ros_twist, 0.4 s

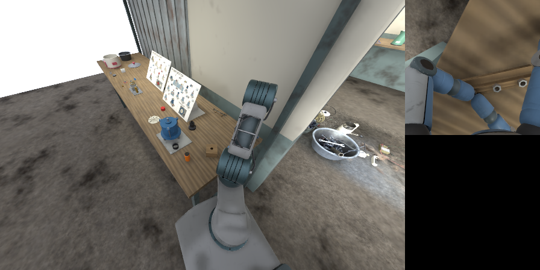R 438 -355 3, 0 0 -100, 100 3 0, 2, tips 0 -10 128, 120 0 142, 0 11 128, -120 0 142. Base. Camera 13 132 733, 62 -27 -74, -39 -92 0

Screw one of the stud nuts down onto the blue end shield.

twist: {linear: {x: 0.000, y: 0.000, z: 0.007}, angular: {x: 0.00, y: 0.00, z: 0.00}}
gripper: {position: 0.000}
thumb: {thumb_x: 0.000, thumb_y: 0.000, thumb_z: 0.000}
index: {index_x: 0.000, index_y: 0.000, index_z: 0.000}
middle: {middle_x: 0.000, middle_y: 0.000, middle_z: 0.000}
ring: {ring_x: 0.000, ring_y: 0.000, ring_z: 0.000}
cmd_vel: {linear: {x: 0.000, y: 0.000}, angular: {z: 0.000}}
